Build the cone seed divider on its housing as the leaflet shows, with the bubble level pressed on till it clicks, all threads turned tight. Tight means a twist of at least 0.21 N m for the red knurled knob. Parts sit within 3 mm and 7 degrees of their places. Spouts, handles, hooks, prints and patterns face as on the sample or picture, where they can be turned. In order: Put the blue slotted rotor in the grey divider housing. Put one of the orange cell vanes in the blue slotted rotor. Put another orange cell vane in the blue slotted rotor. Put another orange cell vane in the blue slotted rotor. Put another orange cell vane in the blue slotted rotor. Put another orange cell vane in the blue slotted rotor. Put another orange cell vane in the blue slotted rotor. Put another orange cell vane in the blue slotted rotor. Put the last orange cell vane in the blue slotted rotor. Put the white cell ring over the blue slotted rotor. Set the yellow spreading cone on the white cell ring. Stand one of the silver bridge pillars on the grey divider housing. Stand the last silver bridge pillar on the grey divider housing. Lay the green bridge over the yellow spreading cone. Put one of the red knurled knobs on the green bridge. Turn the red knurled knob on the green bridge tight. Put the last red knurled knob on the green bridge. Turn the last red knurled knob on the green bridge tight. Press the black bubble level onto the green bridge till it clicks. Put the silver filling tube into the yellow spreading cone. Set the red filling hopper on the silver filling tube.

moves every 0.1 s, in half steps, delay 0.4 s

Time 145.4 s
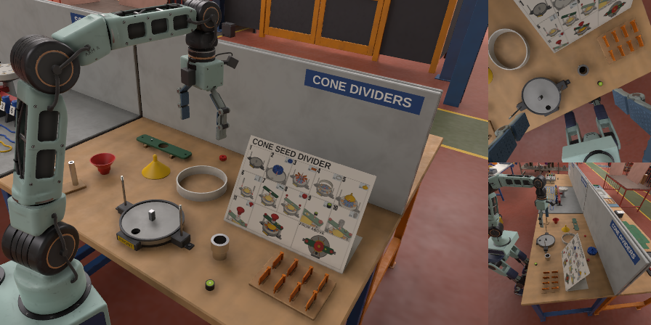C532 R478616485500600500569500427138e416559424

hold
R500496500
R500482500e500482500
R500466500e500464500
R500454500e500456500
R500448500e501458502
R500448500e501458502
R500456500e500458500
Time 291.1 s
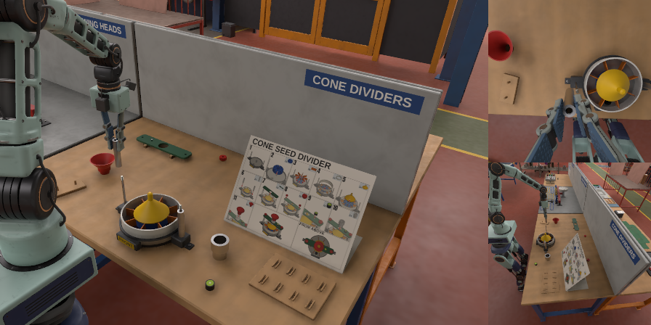C532 R409653525498600501595502469019e395540450

hold
hold
R497504493
R495508485498502501500
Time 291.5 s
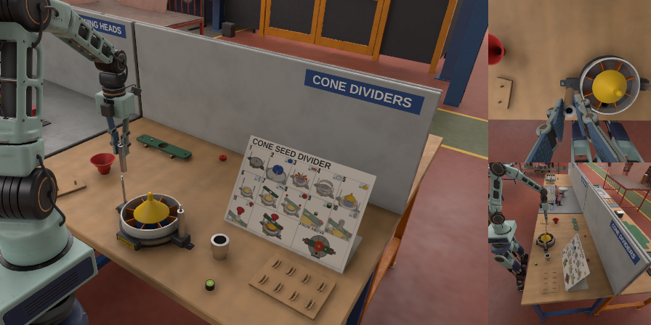C532 R411657525499600501595502468019e395541452

R494510483
R494512487
R497514493
R499518498
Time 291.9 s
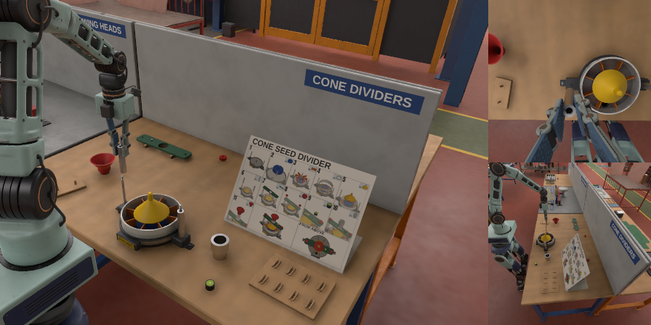C532 R411658524499600501595502468019e395541452

R500532500
R500546500
R500558500
R500562500
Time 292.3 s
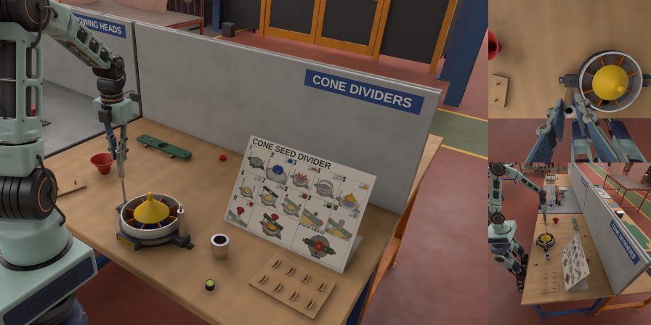C532 R410661521498600500594502467019e395540451

R500564500e497520539
R500564500
R498560501
R500554500
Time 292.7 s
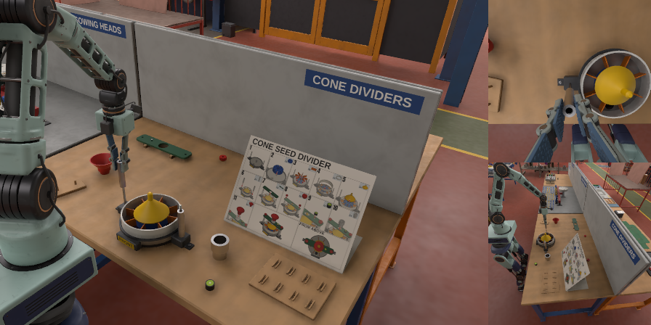C532 R410673522498600500594502467019e396544459

R500538500
R500522500
R500510500
R500502500
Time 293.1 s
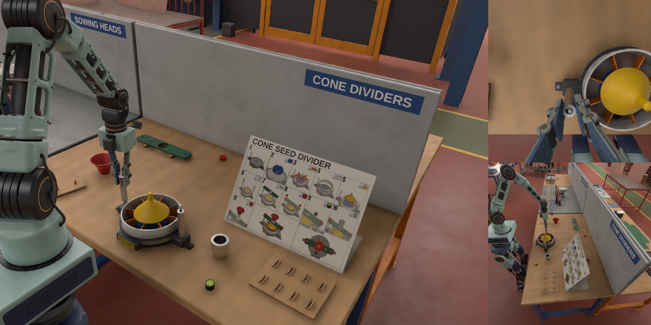C532 R410685522498600500594502467019e396548466

hold
hold
R500502500500500500519
hold
hold
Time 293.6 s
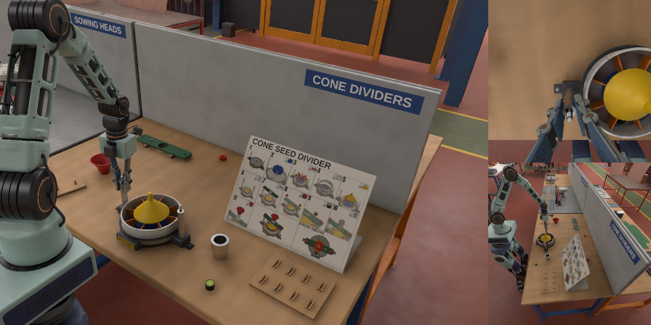C532 R410689522498600500594502467019e396550470

hold
hold
hold
hold
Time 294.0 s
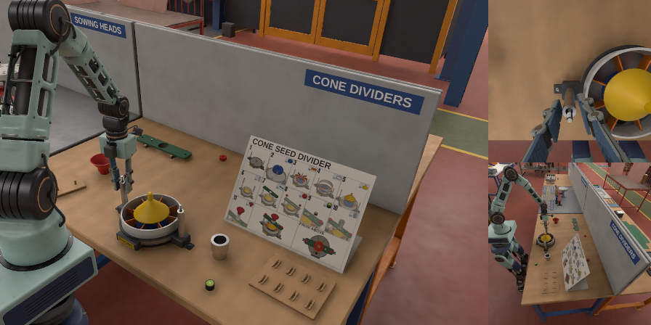C532 R410690522498600500594502467036e396550470

hold
R500488500
R500472500
R500448500
R500430500
R500420500
R500424500
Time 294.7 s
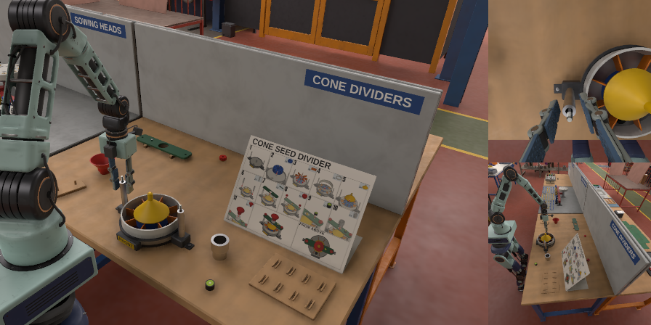C532 R410689522498600500594502467038e396550469

R500442500
R500462500
R500484500
hold
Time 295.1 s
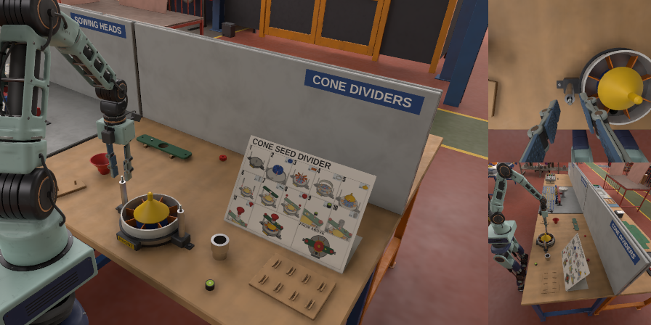C532 R410673522498600500594502467038e395543457

hold
R500500500
hold
B501501500
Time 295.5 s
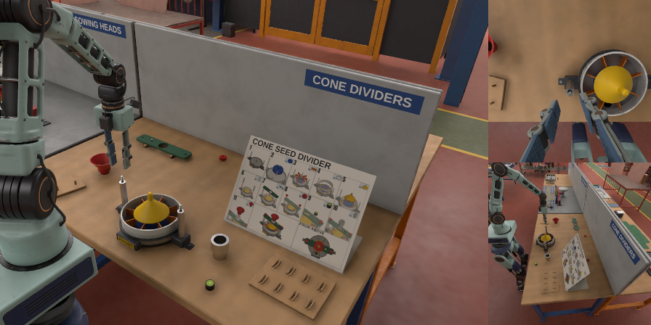C532 R410666521498600500594502467038e395542454

B503504500
B505509500
B507514500
B509519500
B510523500
B512527500
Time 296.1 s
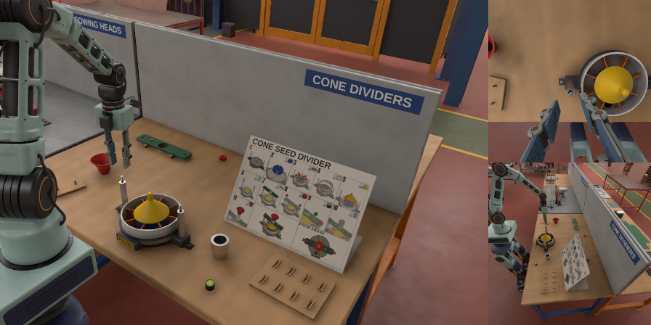C532 R409666523498600500594502467038e394542456

B514530500
B516533500
B517534500
B518536500
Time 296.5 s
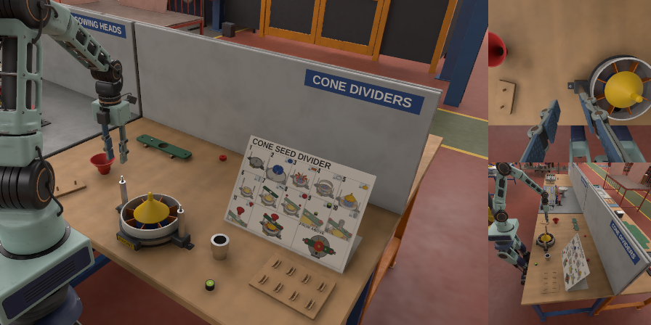C532 R404666532498600500594502467038e389542465

B518537500
B518538500
B518538500
B517537500
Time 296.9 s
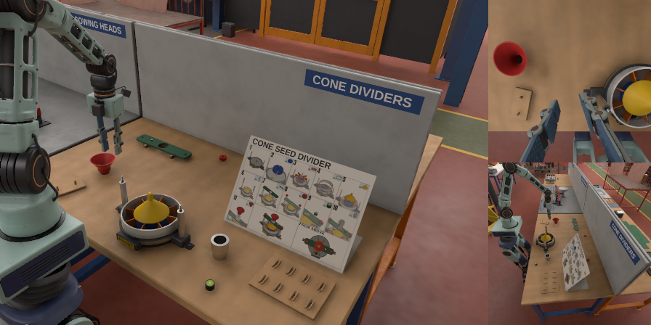C532 R396666546498600500594502467038e380542479

R500500500 B516535501
B516533501
B514529500
B513526500
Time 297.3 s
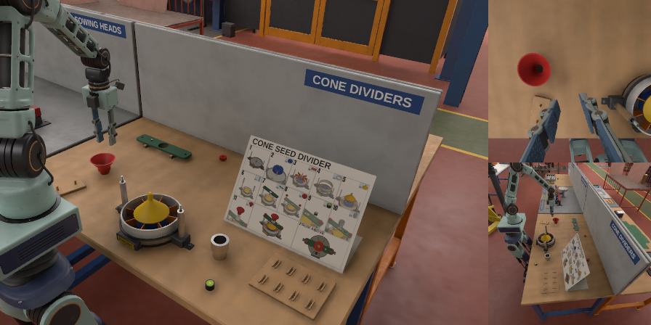C532 R387666562498600500594502467038e371542495

B511522500
B509518500
B506514500
B504510500
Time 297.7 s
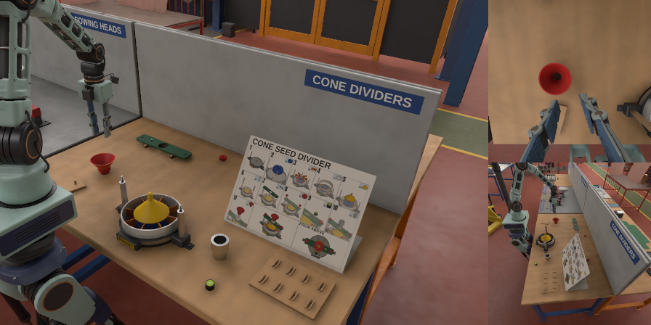C532 R380666574498600500594501467038e365542505

hold
hold
hold
hold
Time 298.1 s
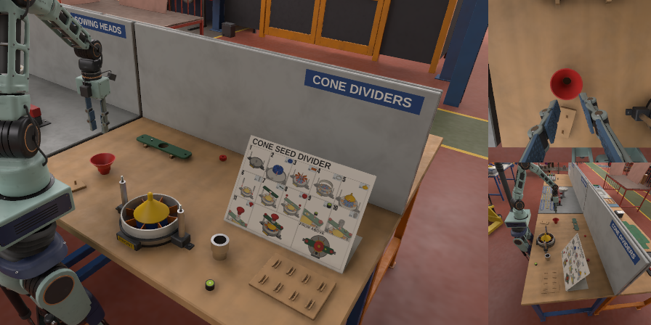C532 R375666580498600500594502467038e361542513

hold
R505502506500496500540
R512506512500490500540
R522512523500482500540
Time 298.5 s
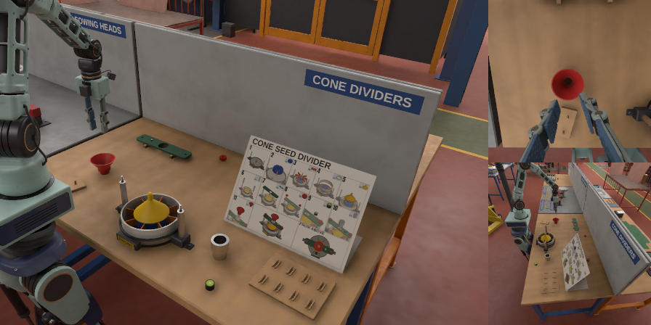C532 R375666581498600500594502467038e360542514

R532516534500476500535
R540520541500470500500
R545522547502466499500
R545522547502464499500
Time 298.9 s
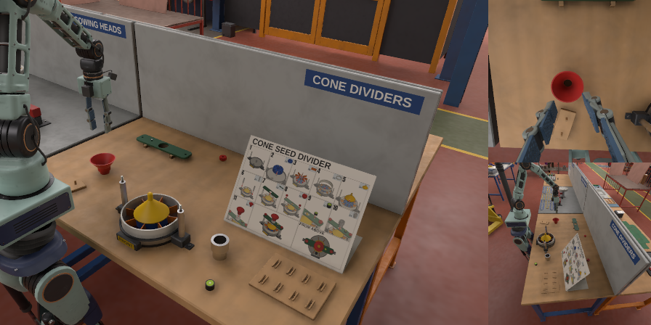C532 R377667583498600500596502472055e361542515

R545522547502464499500
R546524549502464499500
R543524548502464499500
R545522547502464499500
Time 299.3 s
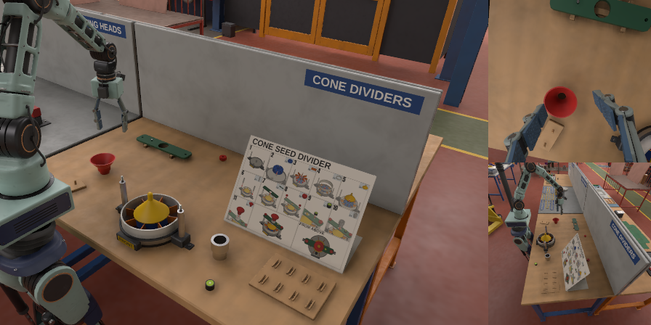C532 R386671592498600499600501495084e365547524

R545522547502466499500
R545522547502466499500
R543524548502464499500
R545524547502464499500
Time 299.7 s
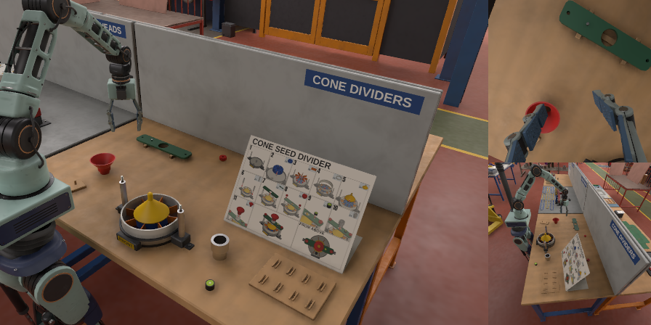C532 R395676602499600499597501522084e372555533

R546522549502464499500
R546522549501466497500
R543524548501466497500
R545524547502464499500
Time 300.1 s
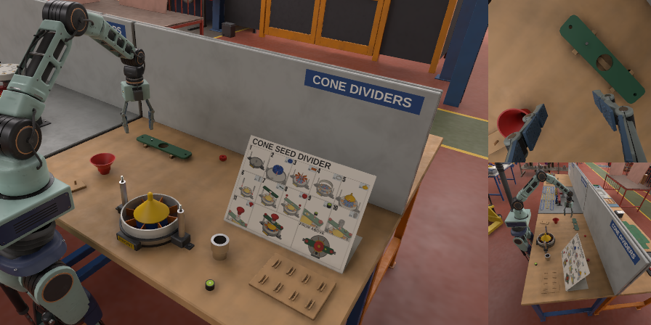C532 R405681613499600499588501547084e380564541

R544526545502466499500
R541538543502470499500
R530550534502474499500
R518544520502484499500
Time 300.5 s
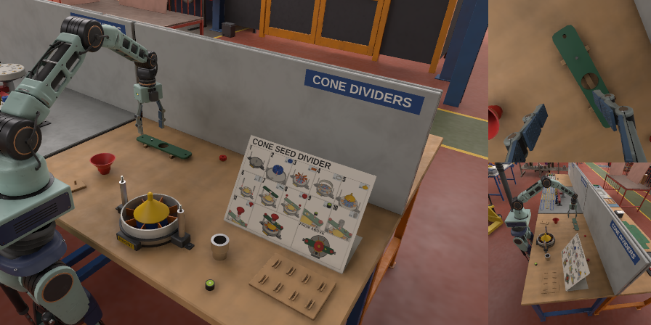C532 R414686623500600499573501569084e387576548

R509530509502494499500
R502514504
hold
hold
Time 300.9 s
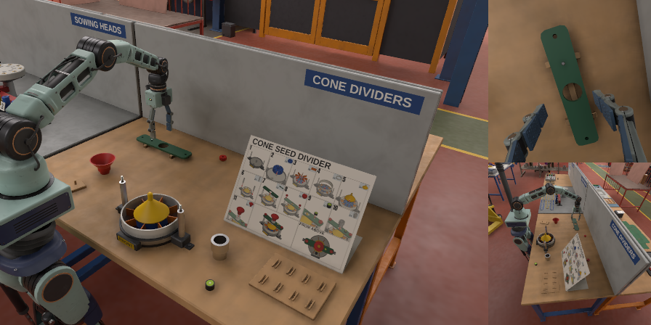C532 R423696631500600499555501583084e394594555

hold
hold
hold
R499502498
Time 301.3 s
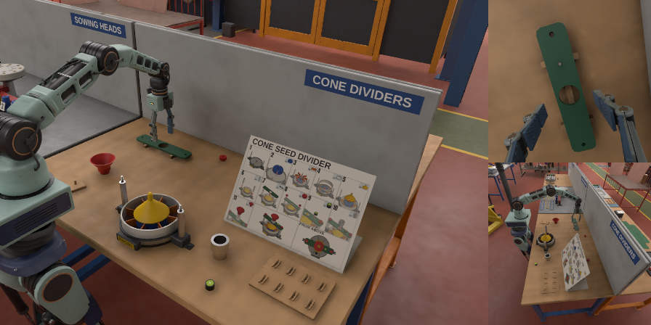C532 R423697632500600500555500584084e394596555

hold
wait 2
R500508500
R500518500
R501534502
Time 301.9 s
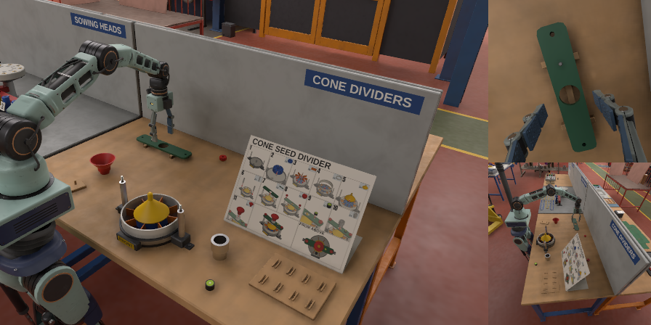C532 R423698632500600500555500584084e394595555

R501546502
R501548502
R500542500
R500528500501500502500
R500514500
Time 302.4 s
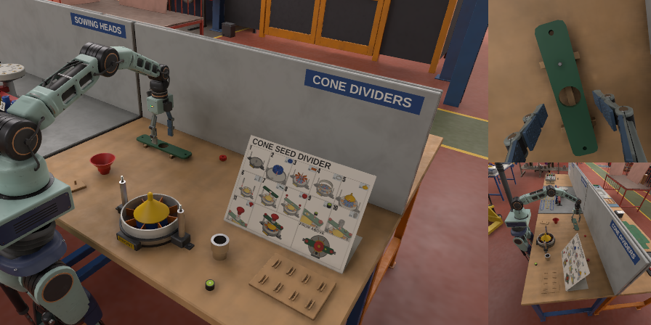C532 R423703632500600500555500584084e395599556

R500508500
hold
R500500500
R500498500500500500463
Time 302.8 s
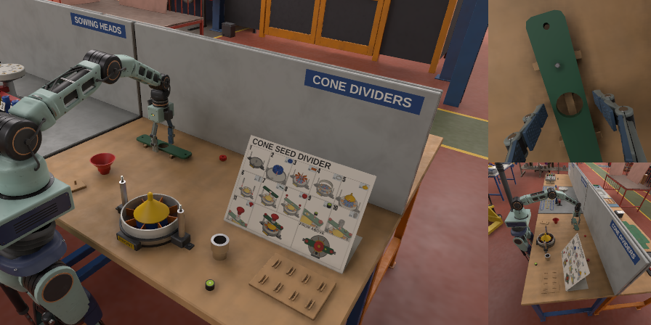C532 R423710632500600500555500584084e395603557

hold
R500500500
hold
hold
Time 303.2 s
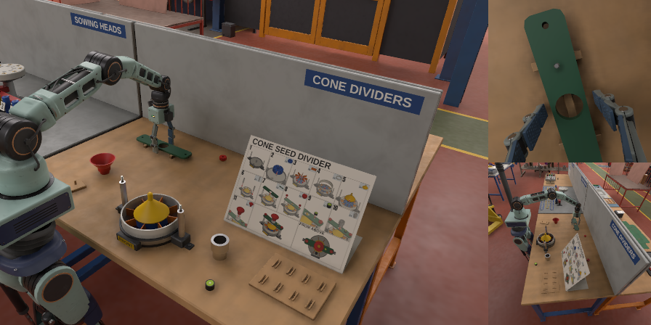C532 R423711632499600500555500584084e395604557

hold
hold
hold
R500488500
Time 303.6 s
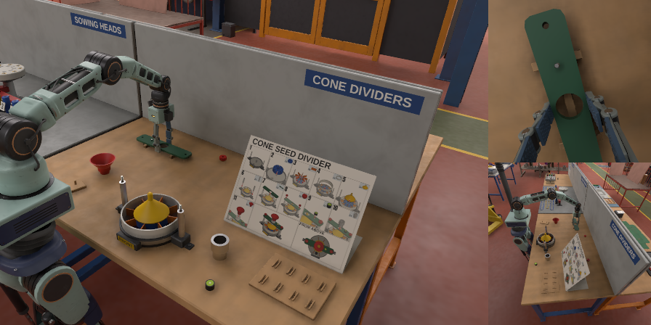C532 R423711632499600500555500584057e395604557

R498472496
R492450488500510500500
R483440473500520500500
R473452462500528500500
R468468456500534500500
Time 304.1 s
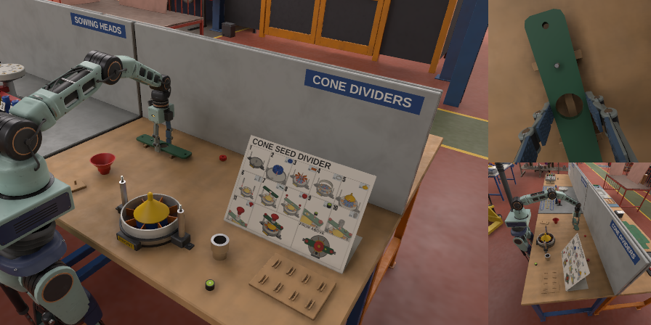C532 R423710632499600500555500584057e395604557

R468480453498536501500e468442484
R468482451498538501500e466446485
R468484451497538499500e469450482
R468484451497538499500
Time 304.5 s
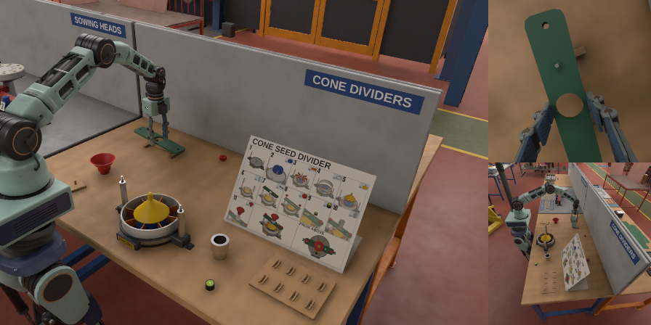C532 R418699624500600501570500571057e392586552

R468482453498536501500
R472482451500536500500
R477484451500536500500
R481484451498536501500
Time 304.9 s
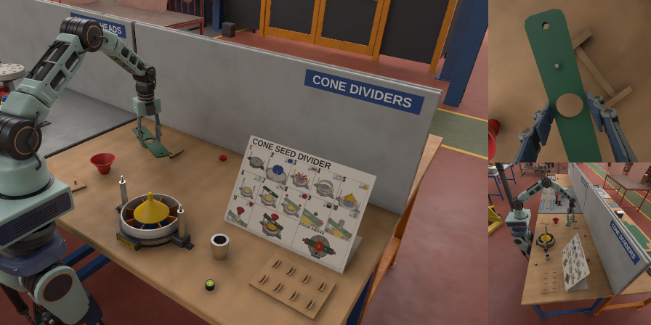C532 R411697615500600500586500551057e386577549

R486482451498536501500
R491484449498536501500
R495484449500536500500
R500484449500536500500
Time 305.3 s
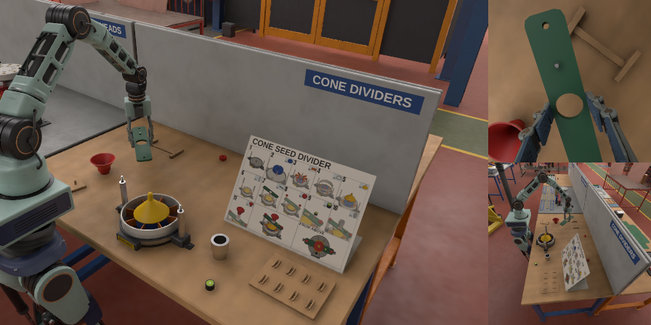C532 R406694605500600501597500525057e380567544

R505482446498538501500
R509482445498536501500
R514484447498536501500
R519484447500536500500
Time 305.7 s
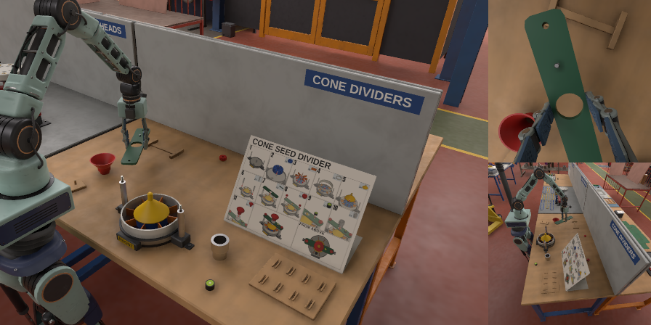C532 R404690592500600501600500494057e376558536

R520484446500538500500
R520484446498536501500
R520482446498536501500
R520482446500536500500
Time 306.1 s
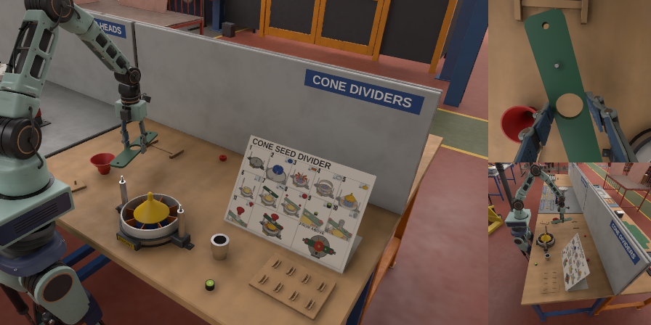C532 R407687582500600500595500470057e375554531

R518484445499536498500
R520484444497536499500
R520484446498538501500
R520484446500538500500
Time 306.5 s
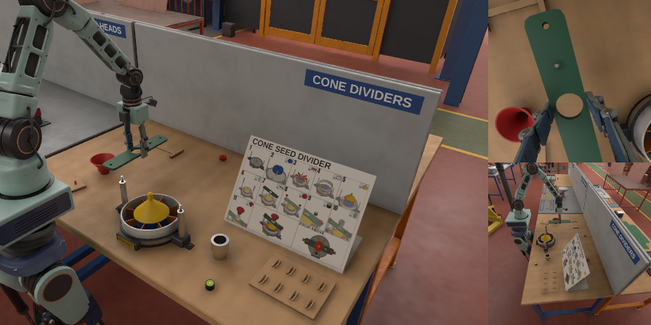C532 R412683569500600501581501442057e374548523

R520484446500536500500
R520482446498536501500
R519484447498536501500
R519484447499536498500
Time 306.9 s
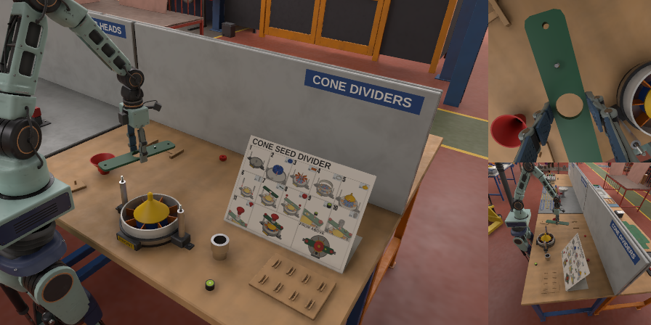C532 R416680557500600501562501421057e373545517

R520484444499538498500
R520484446500538500500
R521484448498536501500
R520484446498536501500
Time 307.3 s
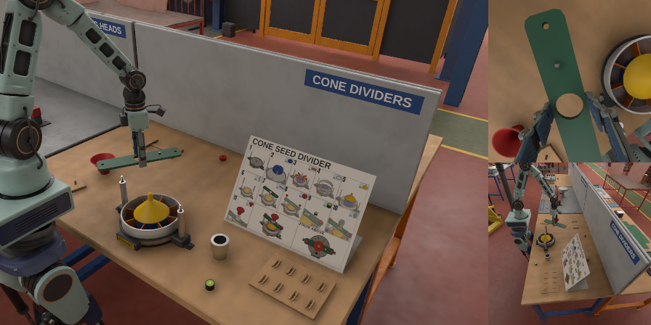C532 R420678547499600500541501409057e373542512

R518484445500536500500
R518484445500536500500
R520482446500538500500
R520484446497538499500e495494485
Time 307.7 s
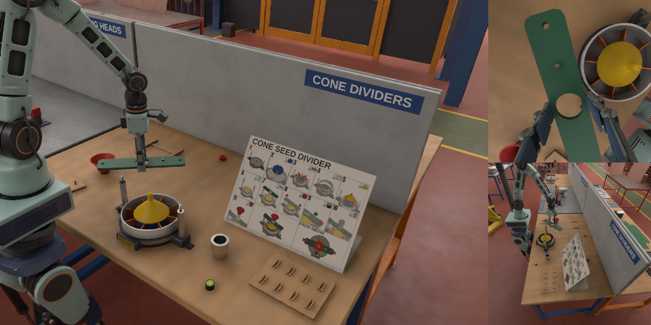C532 R425674534500600500510500401057e373540505

R520484446497536499500
R520484446500536500500
R520484446500536500500
R520488446500538500500
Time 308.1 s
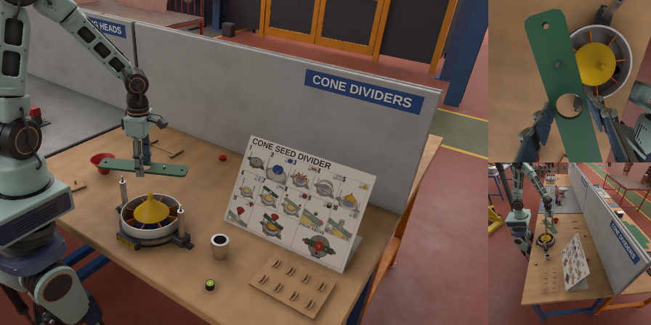C532 R428671523500600501486501401057e372538500

R519502451499534498500
R515518457497528499500
R510526475498516501500
R504528489500508500500
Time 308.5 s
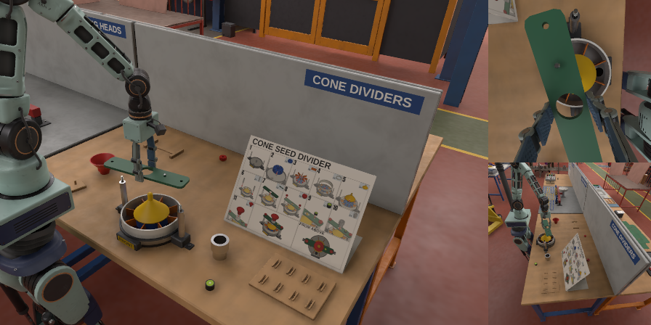C532 R433668510500600501456501410057e372537495

R501520497
R500508500
hold
hold
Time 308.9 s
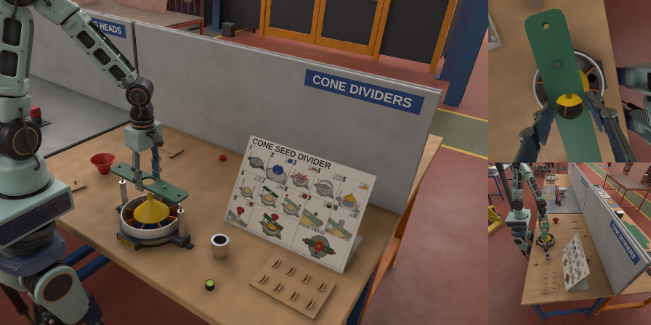C532 R436672504499600500444500417057e375538498

hold
R501506502
R501514502
R503516501
R501514502499498498500
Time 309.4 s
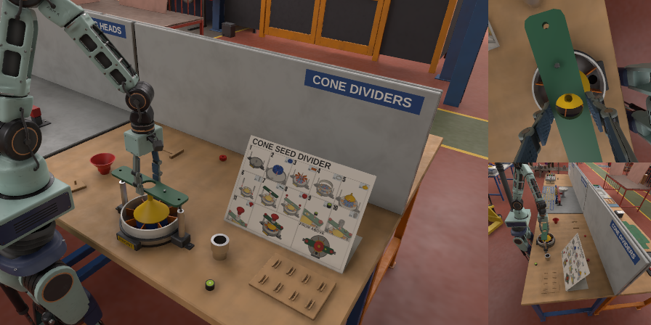C532 R436674504500600500443500418057e377539500

R501512502
R500514500
R500518500
R500520500
